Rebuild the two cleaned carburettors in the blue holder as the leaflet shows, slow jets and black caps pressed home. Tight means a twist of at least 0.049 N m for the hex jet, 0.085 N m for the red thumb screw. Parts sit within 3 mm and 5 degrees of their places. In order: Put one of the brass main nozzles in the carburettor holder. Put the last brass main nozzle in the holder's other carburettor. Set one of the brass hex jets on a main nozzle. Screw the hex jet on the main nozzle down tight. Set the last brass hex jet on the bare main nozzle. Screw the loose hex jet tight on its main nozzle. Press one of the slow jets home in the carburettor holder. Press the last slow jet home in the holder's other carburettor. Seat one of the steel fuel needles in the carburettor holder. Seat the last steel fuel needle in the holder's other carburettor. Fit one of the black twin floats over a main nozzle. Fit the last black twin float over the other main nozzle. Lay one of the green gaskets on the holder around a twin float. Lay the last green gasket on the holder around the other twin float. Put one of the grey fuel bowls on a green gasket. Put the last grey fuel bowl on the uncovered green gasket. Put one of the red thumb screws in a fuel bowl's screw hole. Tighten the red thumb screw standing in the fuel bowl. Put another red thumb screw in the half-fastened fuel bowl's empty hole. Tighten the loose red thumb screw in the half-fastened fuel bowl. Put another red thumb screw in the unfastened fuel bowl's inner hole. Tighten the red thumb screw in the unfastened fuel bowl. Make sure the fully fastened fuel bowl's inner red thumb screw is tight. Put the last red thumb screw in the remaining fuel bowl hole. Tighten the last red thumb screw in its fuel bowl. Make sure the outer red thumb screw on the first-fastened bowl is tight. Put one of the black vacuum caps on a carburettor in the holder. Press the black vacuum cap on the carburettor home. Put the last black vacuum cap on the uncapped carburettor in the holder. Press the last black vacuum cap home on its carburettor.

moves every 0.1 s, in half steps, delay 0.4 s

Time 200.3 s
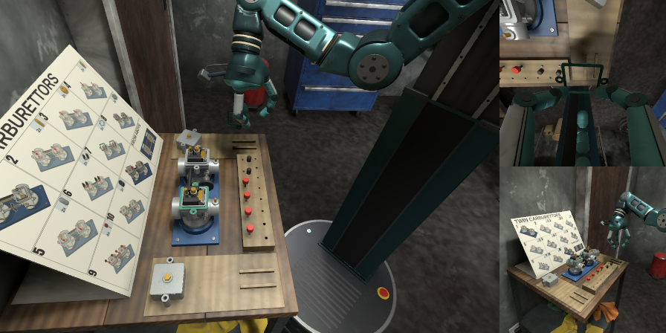C546 R505591384521598505541487590045t500466652i528516652m476514650e559546372

R458500442
R473498461
R486498481
R493500495500500500500
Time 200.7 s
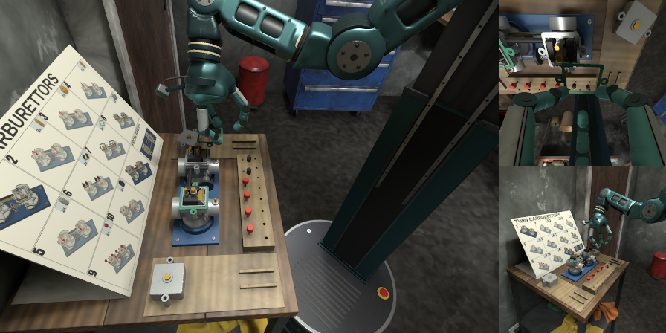C546 R490590365528596503540486591045t500466652i528516652m476514650e546539367

hold
hold
hold
hold
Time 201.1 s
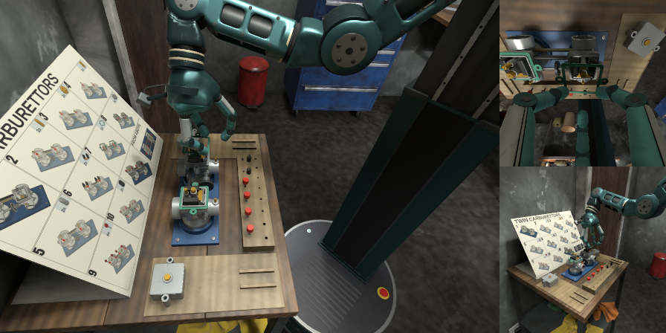C546 R486590360528596503540486591045t500466652i528516652m476514650e542537365

hold
hold
hold
hold
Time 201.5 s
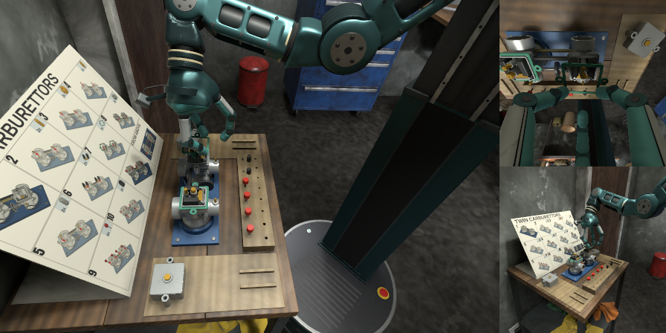C546 R486590360528596503540486591045t500466652i528516652m476514650e542537365

hold
R501516503499496497500
R500532504500494496500
R498538506
R497532503500498500500
R498518499
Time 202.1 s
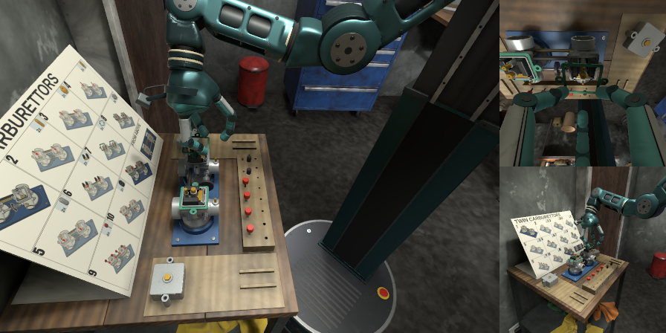C546 R486591360528596503539486591045t500466652i528516652m476514650e542536365

hold
hold
hold
hold
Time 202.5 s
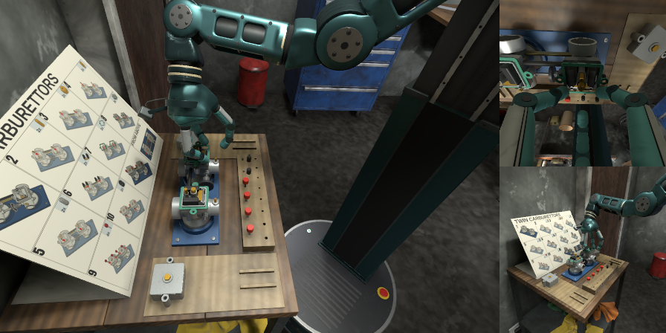C546 R486597361530595503537485592045t500466652i528516652m476514650e540535365

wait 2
R500500500501500498500
R500500500503500497500
R500502500
R501506498
